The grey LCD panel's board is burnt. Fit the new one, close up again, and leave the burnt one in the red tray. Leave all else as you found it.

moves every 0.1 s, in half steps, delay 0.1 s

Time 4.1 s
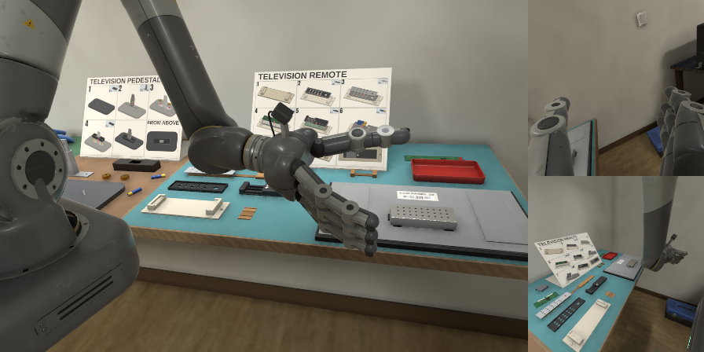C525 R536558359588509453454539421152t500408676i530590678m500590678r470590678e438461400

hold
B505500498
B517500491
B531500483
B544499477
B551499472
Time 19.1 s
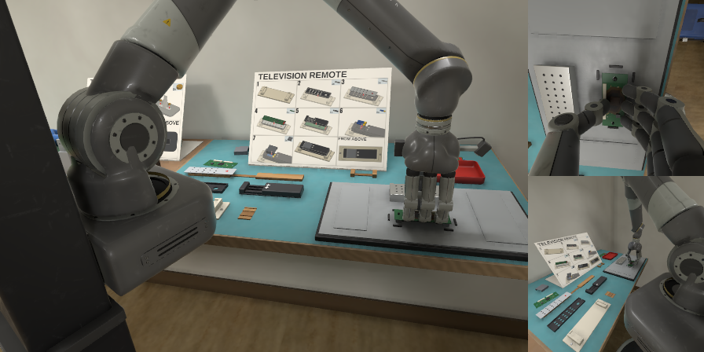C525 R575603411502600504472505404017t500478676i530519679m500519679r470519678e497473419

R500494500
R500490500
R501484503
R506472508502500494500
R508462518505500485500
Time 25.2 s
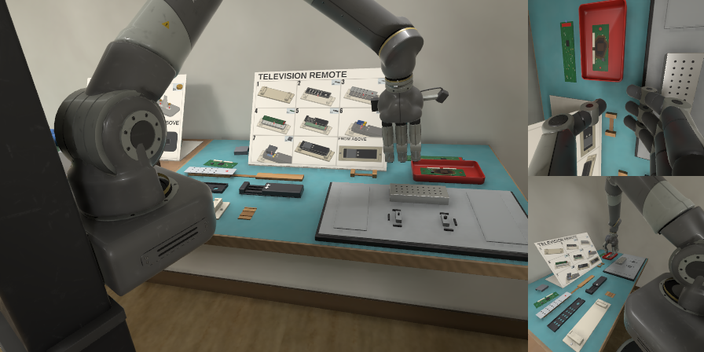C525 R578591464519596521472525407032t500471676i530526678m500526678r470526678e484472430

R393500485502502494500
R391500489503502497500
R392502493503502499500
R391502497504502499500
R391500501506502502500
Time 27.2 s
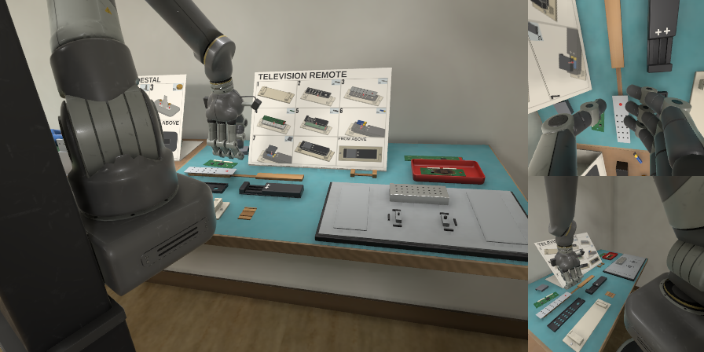C525 R469592495504599515459515410032t500471676i530526678m500526678r470526678e423458424

R456522582490500505500
R465528568492502504500
R475532553495502502500
R486532533497500501500
R494528517
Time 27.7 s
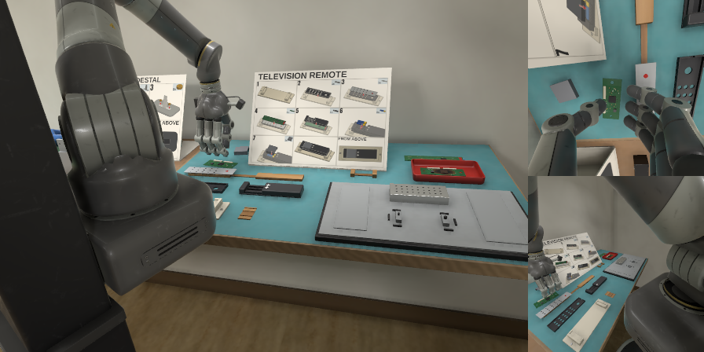C525 R457598515502600505457505410032t500471676i530526678m500526678r470526678e417474440

R498516506500500500500
hold
hold
hold
hold
R492508504
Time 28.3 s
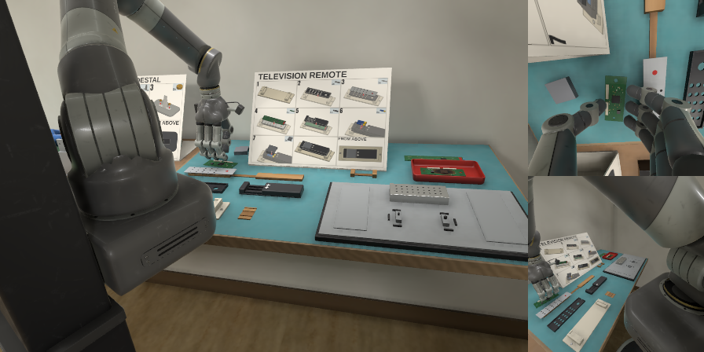C525 R456602518502600504457504410032t500471676i530526678m500526678r470526678e417478443

R487516506
R488524504
R495528502
R499524502
R500516500
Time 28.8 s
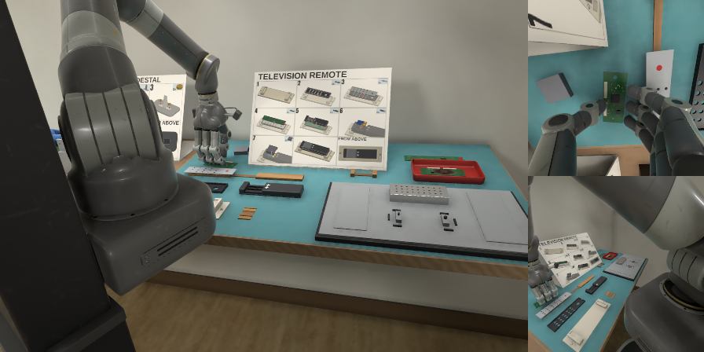C525 R454608518502600504457504410032t500471676i530526678m500526678r470526678e416481445

hold
hold
hold
Rt500505500i500496500m500495500r500495500
hold
Rt500505500i500496500m500495500r500495500
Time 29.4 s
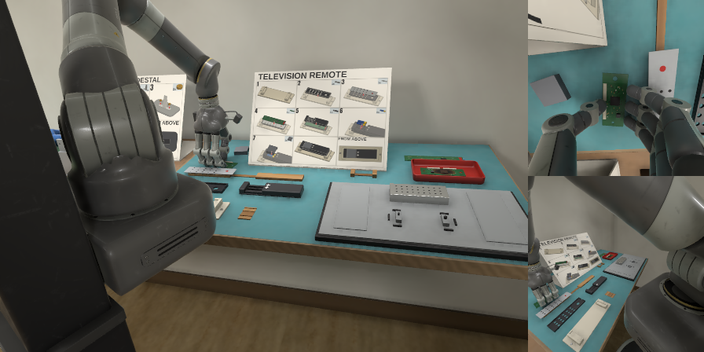C525 R454609518502600504457504410030t500472676i530525678m500526678r470525678e416482446

Rt500505500i500496500m500494500r500495500
Rt500505500i500496500r500495500
Rt500505500i500496500m500494500r500495500
Rt500501500i500499501m500494500r500501500
Rt500503499i500499500m500498499r500498499
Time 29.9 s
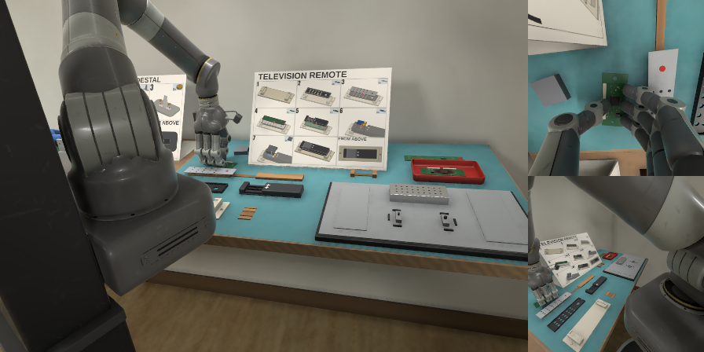C525 R454609518502600504457504410018t500478677i530519678m500519679r470519679e416482445

Rt500506498i500498499m500497498r500497499
Rt500509496i500497498m500495497r500495498
Rm500495498
Rt500508497
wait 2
R500484500
R503466499502500501500
R511448487504500499500
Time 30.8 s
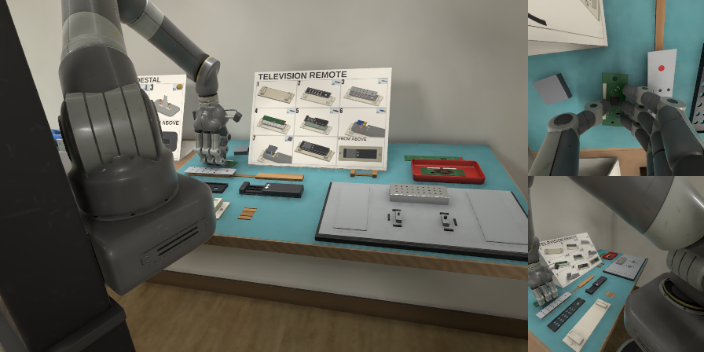C525 R454607519502600504457504410018t500478676i530520678m500519678r470519678e416481445

R523438470507498498500
R537442450511498500500
R552454432513498498500
R563470420514498497500
R568482418515498495500
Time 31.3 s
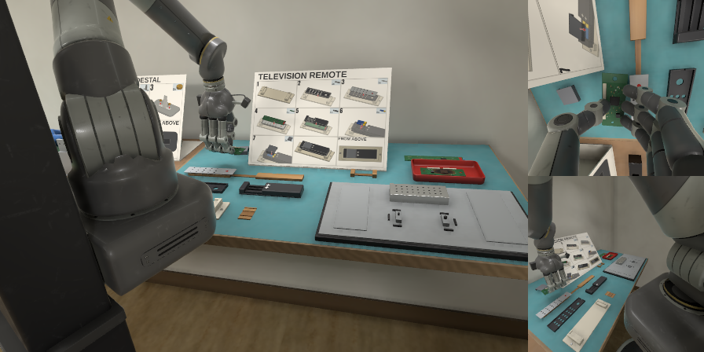C525 R464593506503599514459514410018t500478676i530520678m500519678r470519678e419466432

R568492418513498494500
R570498419512498491500
R569500421510498491500
R571500421508498490500
R573500422504498489500
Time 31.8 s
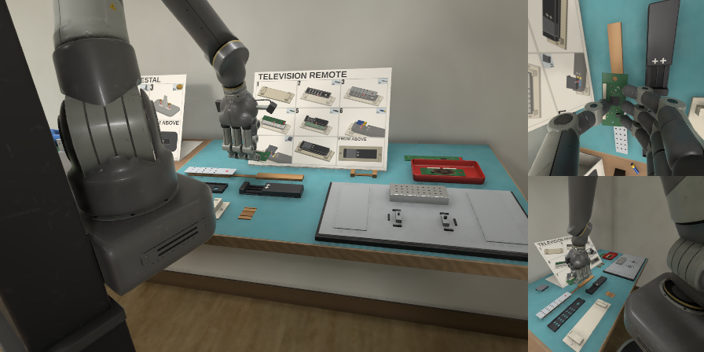C525 R483591484509596527462528412018t500478676i530520678m500519678r470519678e432452417

R572500424502498488500
R573502426500498489500
R575502427494498492500
R577500428490498492500
R576500430489498494500
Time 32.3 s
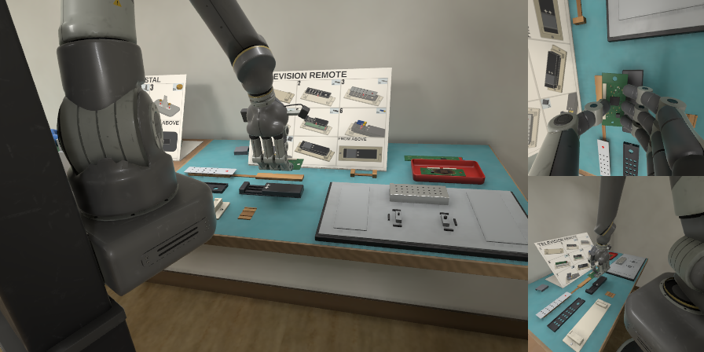C525 R505591463517595527467531411018t500478676i530520678m500519678r470519678e445447408

R578502430491498495500
R580502431491498495500
R579500433491498497500
R581500435491498497500
R583500434489498500500
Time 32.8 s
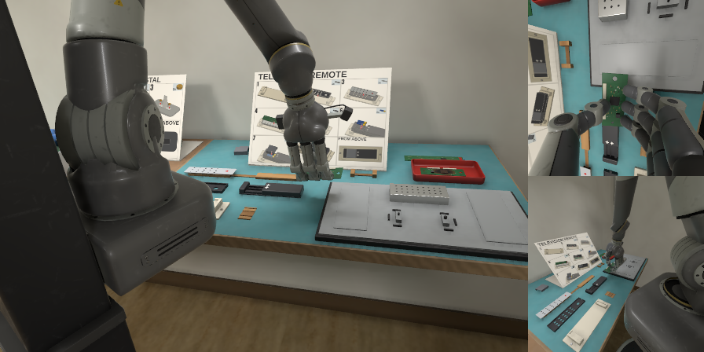C525 R527591444520596519471525408018t500478676i530520678m500519678r470519678e454448408

R585500435488500504500
R586500437487498506500
R587500440488498509500
R587500440490498511500
R587502440491498514500
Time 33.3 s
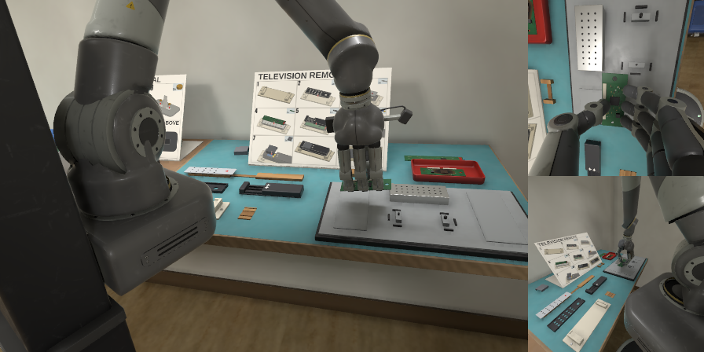C525 R551591426514599509471513405018t500478676i530520678m500519678r470519678e468454415

R585508446493498512500
R580512450496498511500
R566518458497498509500
R552524468500500506500
R530528481501500503500
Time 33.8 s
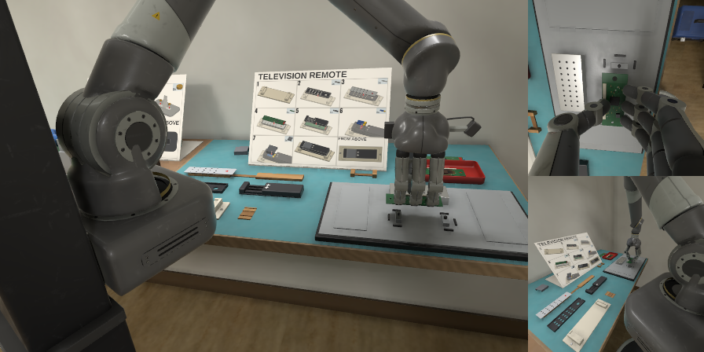C525 R572595413502600504472504404018t500478676i530520678m500519678r470519678e490467419

R512526491500500500500
R503516499
hold
R500500500500500500500
hold
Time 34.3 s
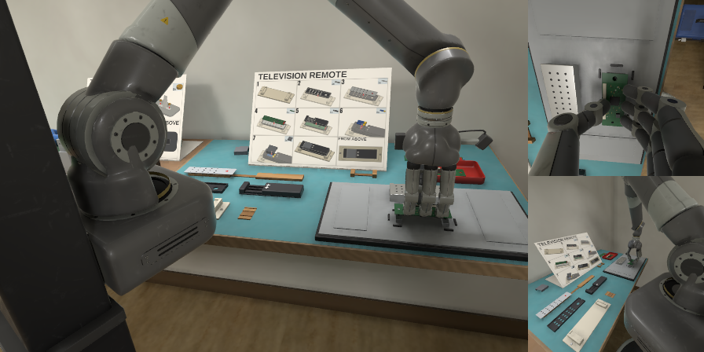C525 R575600411501600504472504404018t500478676i530520678m500519678r470519678e496471419

R500500500
hold
hold
hold
R501504498
R501508498499500502500
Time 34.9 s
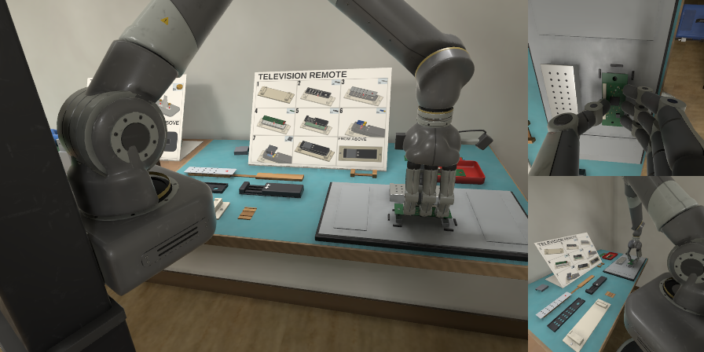C525 R575600411501600504472504404018t500478676i530520678m500519678r470519678e496471419

R500510500
R500508500
R500508500
R500508500
R500508500
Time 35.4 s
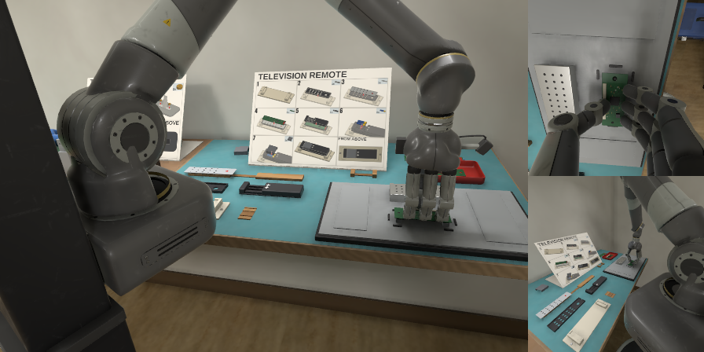C525 R575602410500600504472504404018t500478676i530520678m500519678r470519678e497473419

R500506500
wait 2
Rt500505498i500499500m500498499r500498499
Rt500492500i500511501m500510500r500510500
Rt500478500i500517501m500515500r500515500
Ri500524500m500523500r500524500
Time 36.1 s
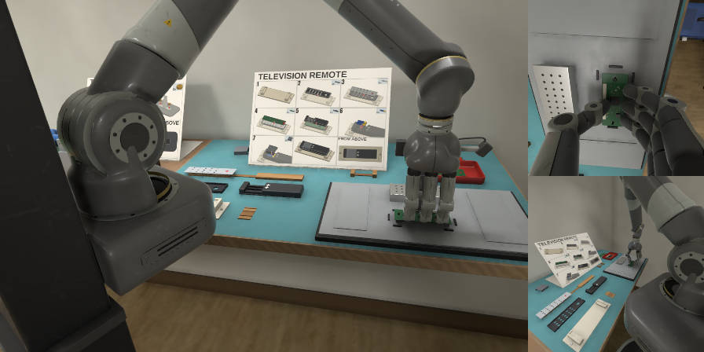C525 R575603410500600504472504404020t500478675i530522678m500521678r470521678e498474420

Rt500476500i500519500m500520500r500520500
Rt500486500
Rt500493500r500506500
hold
hold
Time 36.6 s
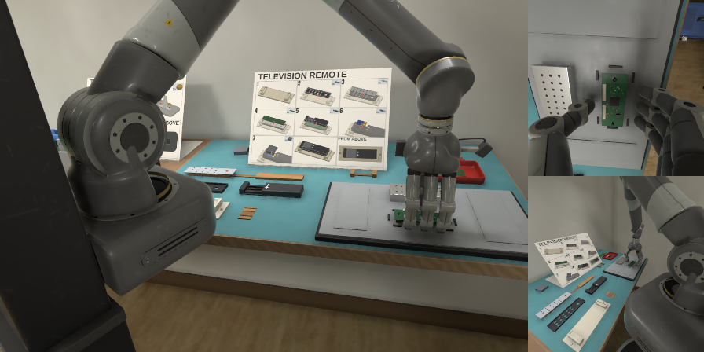C525 R575603410500600504472504404072t500451676i530547679m500547678r470547678e498474420

hold
R499490502
R499474502
R505464517498500499500
R513464541496500501500
R519474564496500501500
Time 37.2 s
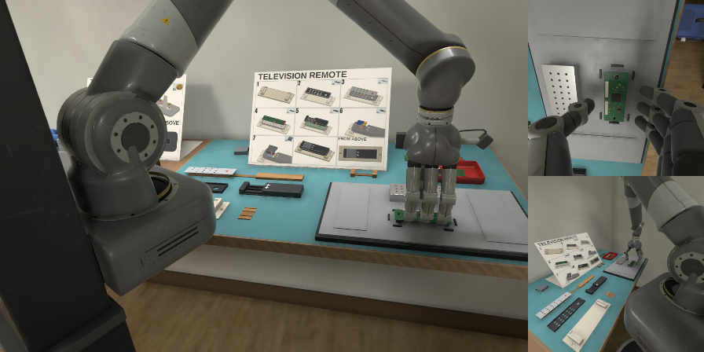C525 R576597413500600503472503404072t500451676i530547679m500547678r470547678e495472421

R521488578496500501500
R522498576
R519504564
R516508550500500500500
R511512534
